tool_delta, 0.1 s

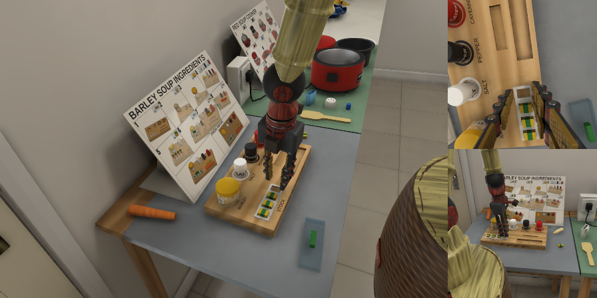R 87 542 553, -1 100 10, 84 6 -55, 32. Camera 618, -6 62 78, 100 9 0

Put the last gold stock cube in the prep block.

R529494499508510512500
